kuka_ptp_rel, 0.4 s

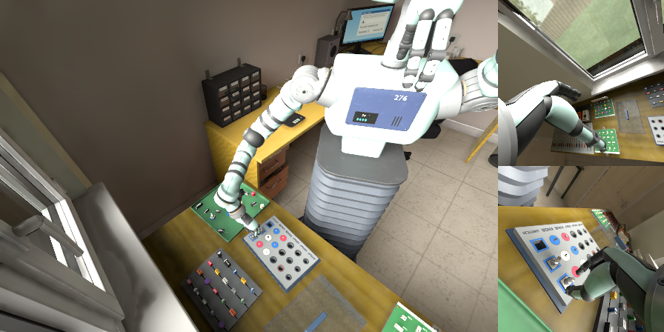R joints 1 38 -4 85 101 -85 -53, 352 -349 55, 2 2 -100, 35 93 2, 16, tips 14 18 105, 13 57 106, 6 37 56. L joints 144 27 -83 58 146 -118 103, 399 -79 740, 0 0 -100, -100 0 0, 81, tips 13 10 103, 18 -89 104, 3 -90 105. Torso joints 400. Base. Camera 777 -187 875, -67 -25 -70, -30 95 -5

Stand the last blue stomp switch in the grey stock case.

R: PTP_REL {A1 -3.47, A2 6.84, A3 5.81, A4 -2.28, A5 8.14, A6 -2.46, A7 -2.30}
R: GRIP(20.4)
R: SET_thumb({thumb_x -0.1, thumb_y 2.7, thumb_z 0.1})
R: SET_middle({middle_x -1.0, middle_y -1.7, middle_z 3.7})
L: PTP_REL {A1 -0.04, A2 -0.04, A3 0.00, A4 -0.08, A5 -0.03, A6 0.01, A7 -0.06}
